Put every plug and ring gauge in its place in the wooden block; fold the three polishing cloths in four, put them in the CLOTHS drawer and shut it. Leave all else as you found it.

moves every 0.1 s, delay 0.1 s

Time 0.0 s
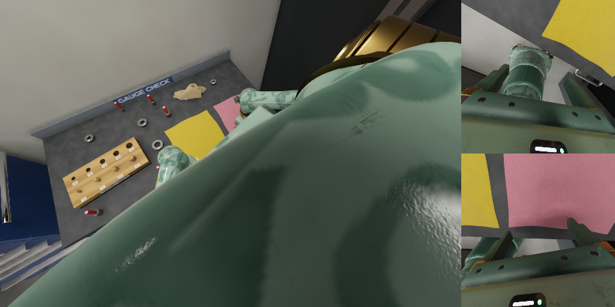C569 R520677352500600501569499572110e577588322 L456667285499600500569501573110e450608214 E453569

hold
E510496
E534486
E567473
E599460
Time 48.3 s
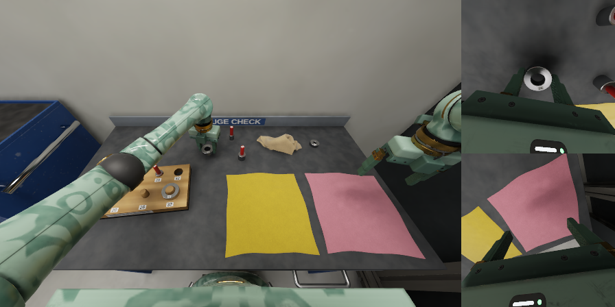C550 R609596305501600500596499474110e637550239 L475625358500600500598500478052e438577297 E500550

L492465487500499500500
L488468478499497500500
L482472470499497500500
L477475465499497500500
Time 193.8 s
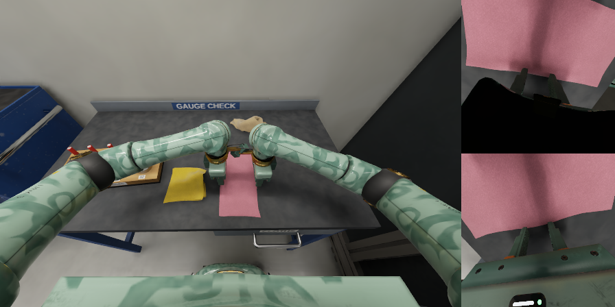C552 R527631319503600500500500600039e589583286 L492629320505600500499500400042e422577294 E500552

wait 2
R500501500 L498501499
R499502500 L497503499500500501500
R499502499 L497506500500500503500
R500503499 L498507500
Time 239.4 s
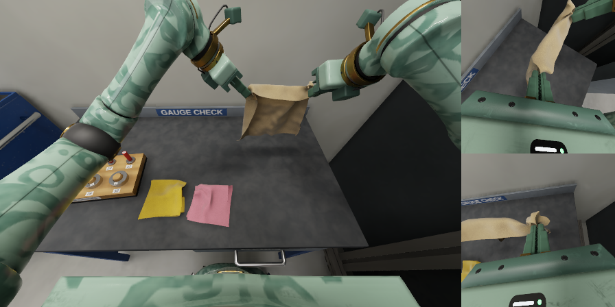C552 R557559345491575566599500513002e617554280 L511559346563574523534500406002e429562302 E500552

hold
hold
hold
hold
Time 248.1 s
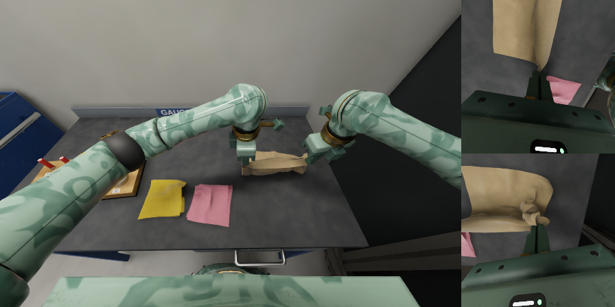C552 R566607319498599510598500520002e623563269 L512607319505600500495500400002e442569301 E500552

R500515484497500500500 L500515484
R500515484497500500500 L499515484500500501500
R500514485497500499500 L499514484
R500511488497500499500e500507495 L500511487
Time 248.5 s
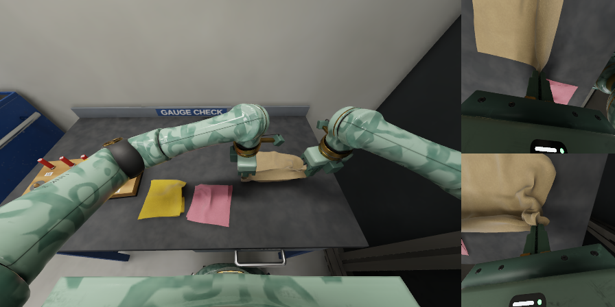C552 R566613313498600506598500521002e624565266 L512613313504600500496500400002e441572299 E500552

R500507491 L500508492
R500504495 L500504496
hold
hold
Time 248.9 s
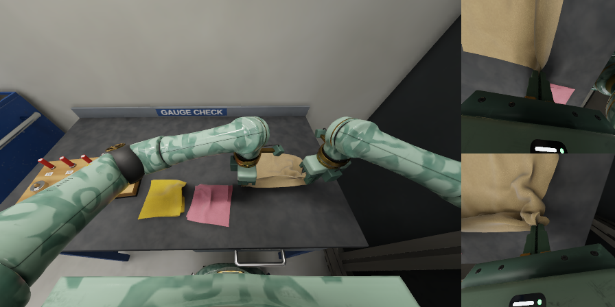C552 R566617309499600504598500521002e624567264 L512617309504600500496500400002e440575298 E500552

hold
hold
R500503496500501500500 L500503495
R500508492499501500500 L500508491
R500512488498501500500 L500511488
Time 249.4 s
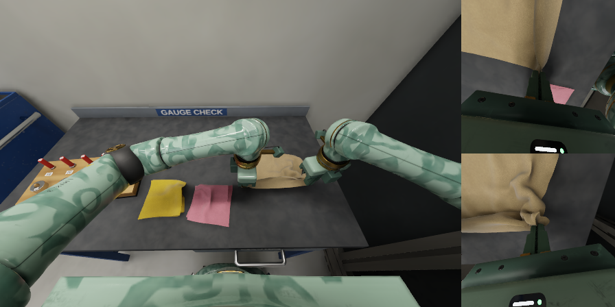C552 R566619307499600503598500520002e625568263 L512619307504600500496500400002e440576297 E500552

R499514486498502500500 L499513486e499513493
R499514485 L499514485e499514492
R500514484499502499500 L500514484e499512492
R500514484 L500513483e500510493
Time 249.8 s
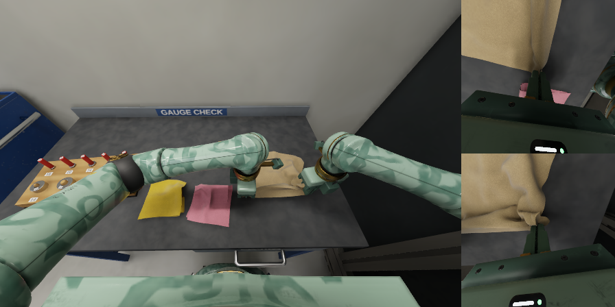C552 R566624302500600501598500518002e625569261 L512624302504600500496500400002e439580295 E500552

R500513484 L500512484e499510493
R500510487 L500510487
R500506491 L500507492
R500503495 L499503496
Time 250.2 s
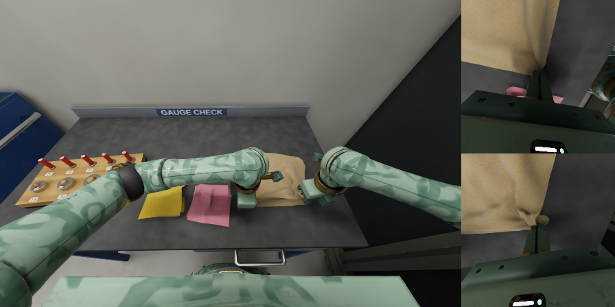C552 R566630296500600500599500517002e626571257 L512629296504600500496500400002e439585292 E500552

hold
L499501500
hold
R500499500500500500520 L499501500500500501520
hold
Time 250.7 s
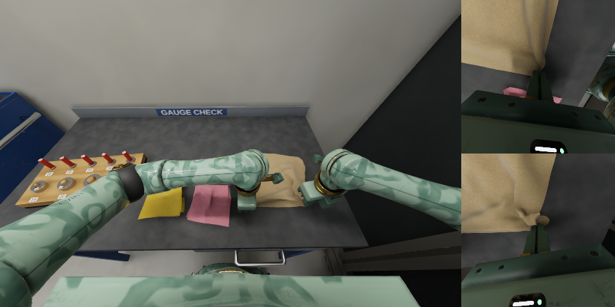C552 R566630295500600500599500517007e626571257 L512629295504600500496500400002e439585292 E500552

R500499500500500500505 L499499501500500500516
R500498500 L500497501
R500497500 L500497500
R500497500 L500498500
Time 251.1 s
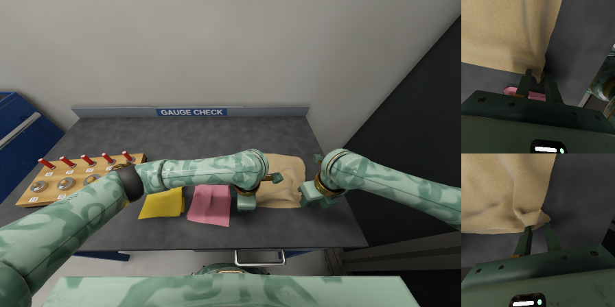C552 R566630295500600500599500517026e626571257 L512629296504600500496500400026e439585292 E500552

hold
hold
hold
R501487498 L499494499
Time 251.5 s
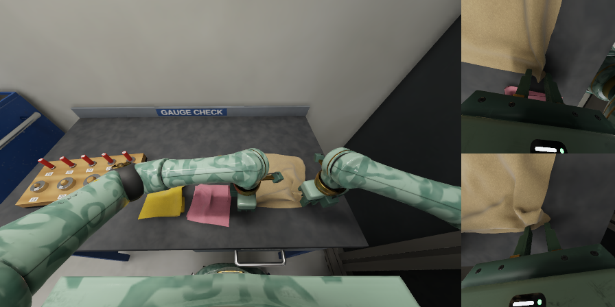C552 R566629295500600500599500517026e626570257 L512629296504600500496500400026e439585292 E500552

R502475498500499500500 L499488498
R503478499500495501500 L498484498
R504486501501490501503 L497483499
R505490503501487501500 L497485500
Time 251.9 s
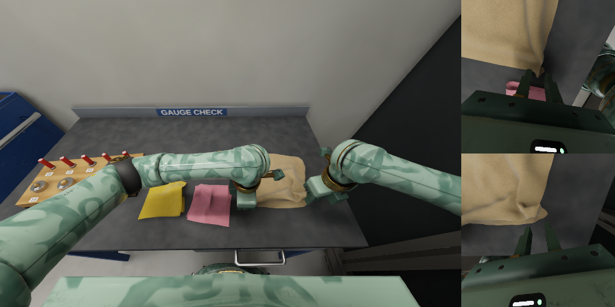C552 R567621295499600501597500522026e628566257 L512623295504600500496500400026e439581294 E500552

R505492504501486501500 L496489500500499499503
R506493505502486501500 L495491502500499498500
R506494506502486501503 L495492504500500498504
R507494508501485502500 L495493506500500498500
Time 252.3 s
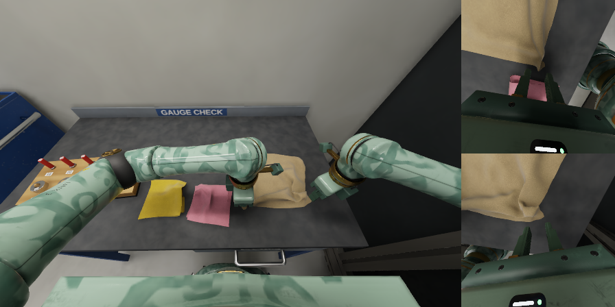C552 R570617297497600503589501545032e630563255 L509618296507600500497500400031e435577297 E500552

R508495509501485502500 L494493508500499498500e491501499
R508495510502486501500 L492493510500499498500
R508496511502486501503 L491494512500500498503
R508496513502486501500 L491495515500500498500
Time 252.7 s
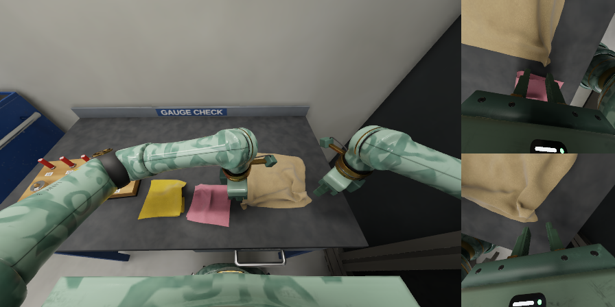C552 R573615302494600504577502564035e632561253 L506615301510600500497500400034e431577296 E500552

R509497514502486501500 L490495516500499498500
R510497516502485502500 L489496518500499498500
R510498518502485502503 L488496519500499498503
R510498520502486501500 L487497521500499497500
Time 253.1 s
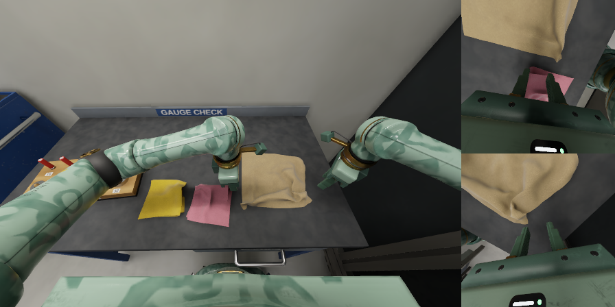C552 R577614308491599505562502578038e632561253 L502614307513599500498500400037e427577296 E500552

R511498521502486501500 L486497523e490504496
R511498523502485501500 L486498524500500498500
R511499523502486501500 L486498525500500498503
R509500519502489501500 L489499520500499498500
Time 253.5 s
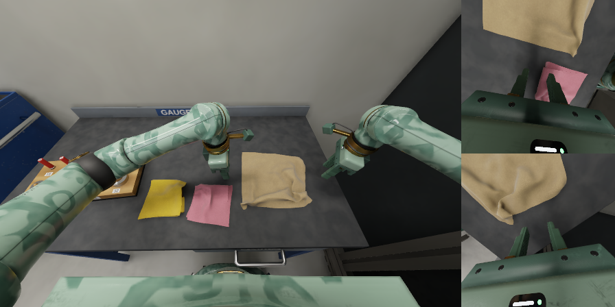C552 R583613319487599505541501591038e630563257 L495612319516599499499500400040e422577294 E500552

R507499513501493500503 L492499514
R504499507501496500500 L496499507
hold
L500500499
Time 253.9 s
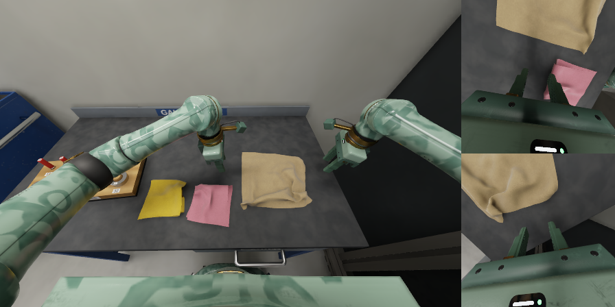C552 R585613323486599505534500594041e629564258 L493612323517598499500500400040e421577294 E500552

hold
hold
hold
R498500493500501499496 L503500493500500501497
R496500486499500498490 L507500486500500501492
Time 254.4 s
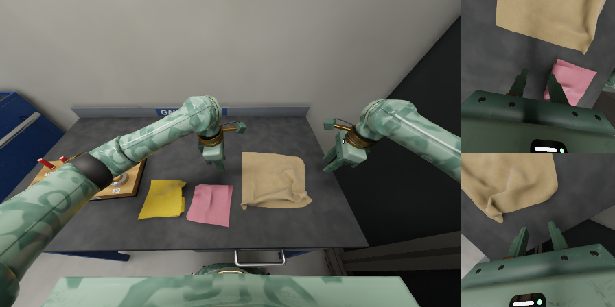C552 R585613322487599505535500594041e629563257 L493612323517599500500500400040e421577294 E500552

R495501481499500498500 L510501480501500502500
R494503478499500497495 L511503477500500503495
R493505478499500497500 L512504477500500503500
R492506479499500497495 L512505477500500503495e511503501
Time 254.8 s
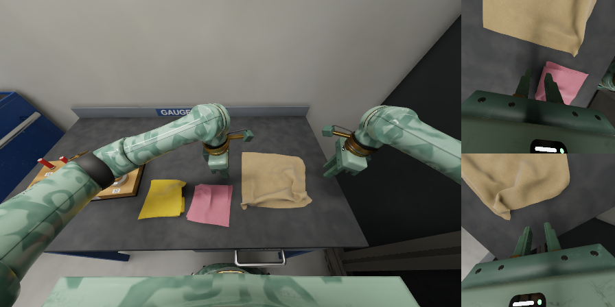C552 R582615314491600504535500594026e631562254 L498613314514599500500500400027e424577295 E500552

R492507480499500497500 L511507478500500503500e512504500
R492508481498500497495 L511508478500501503494e513503500
R491509484498500497500 L511509480500501503500e513503500
R491509486499500498494 L511510481500500503495e514504500
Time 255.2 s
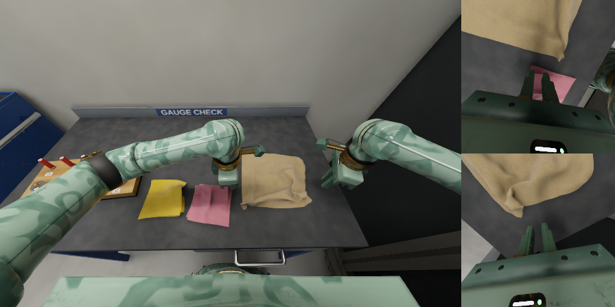C552 R579618306496600502535500594016e631563253 L503617304509600501499501400016e429579295 E500552

R491510486499500497500 L510510481500500503500
R490510487499500497497 L510510481500500503496
R488511489 L511512482500500503500
R488513490499500500495 L511514483499500503495
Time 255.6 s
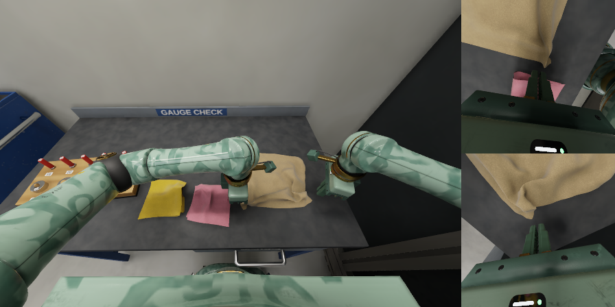C552 R574623300500600501535500594004e630566254 L508622296504600501499501400004e436580295 E500552

R491516493 L509517486499500503500
R495517496 L506519490500500502500
R498514498 L502516495
R499511499 L500512498e500512492
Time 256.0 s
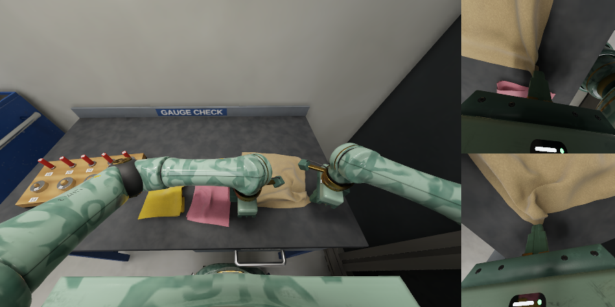C552 R571630298499600500535501594000e628570254 L511630291500600500500500400000e440584292 E500552

L500507500
R500501500 L500502500
hold
hold
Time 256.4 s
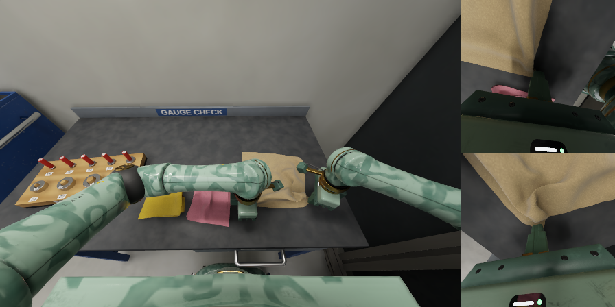C552 R571632298499600500535500594000e628571254 L511632291500600500500500400000e440586291 E500552

R501501496500504500500 L500502499
R502501491500508500500 L500502497
R503501486500512500500 L499502495
R504501483500515499500 L499501494
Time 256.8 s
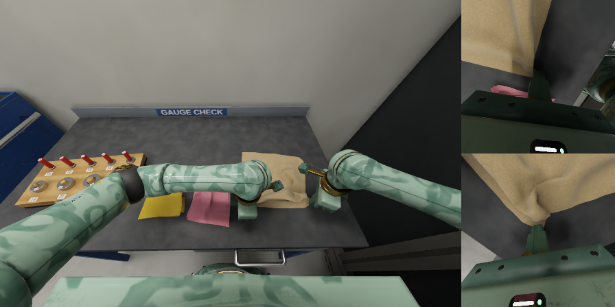C552 R571632294499600501545500589000e629569251 L511632290501600500500500400000e440586291 E500552

R504501481499515499500 L499501493
R504501481499515500500 L499501494
R504501481499516500500 L500500494
R504501481499516500500 L500500493
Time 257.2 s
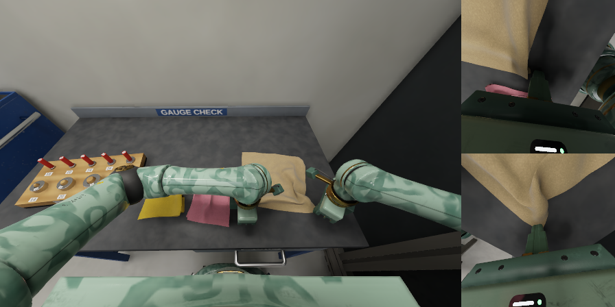C552 R573632287500600501565499576000e632566247 L511632287500600500500500400000e439586291 E500552

R504501481499516500500 L499500494
R504501482499516500500 L499500494
R503501486499513500500 L500500495
R502501489499508500500 L500500496
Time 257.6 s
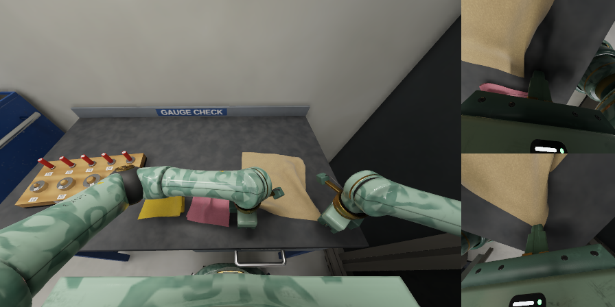C552 R574632281500600501580500560000e634562243 L511632285500600500500500400000e439586291 E500552

R501501493499504500500
hold
R501501498
hold
R501499498 L500499500
R501490498500497500500 L500493500
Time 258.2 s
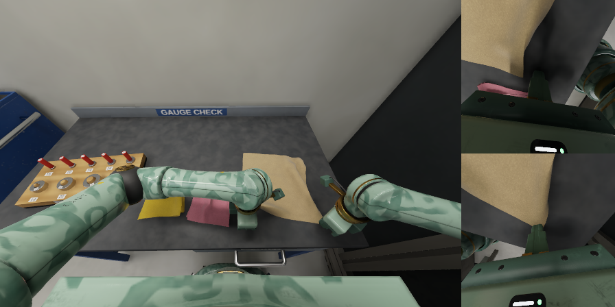C552 R574632279500600500582500557000e635561242 L511632285500600500499500400000e439586291 E500552

R500480500500493500510 L500487500500500500510
R499477504500490500508 L500484500500500500507
R499480507500487500503 L500483503500501500511
R498484513500486500500 L502483509e503489506
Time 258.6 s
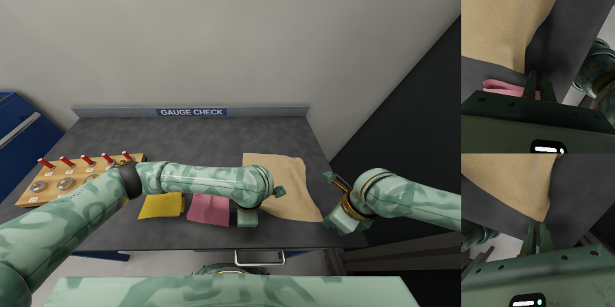C552 R574625280500600501576500565006e635558242 L511627285500600500499500400004e440583293 E500552

R497487517500486500506 L504484515500502500515e504490505
R497491519500485500500 L505488520e505491505
R497494520500485499505 L504492522500502500505e504493504
R497497520500486499500e492514514 L504495522e504497502
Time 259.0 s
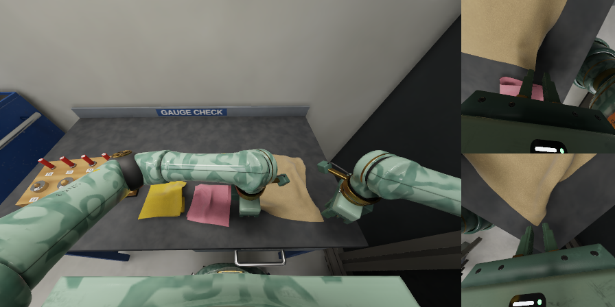C552 R573619287499600500560500580020e634560247 L512621291500600500497500400019e441578296 E500552

R496499519500486500504e492513512 L503498521500501500505
R497500519500486500500e492511512 L503500520
R497499520501486500505 L503500520501501500504
R497500520501485500500 L503500521501501500500
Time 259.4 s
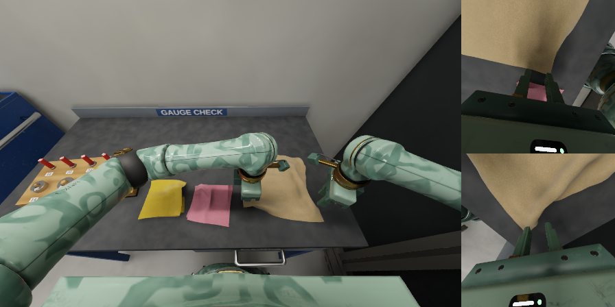C552 R572619297500600500539500592034e629566254 L514620302500600500495500400033e443577297 E500552

R497500520500485500505 L503499521500501500505
R496499522500486500500 L503499522500501500500
R496499522501487500500 L502500522
R497500517501489500500 L501500517501501499500
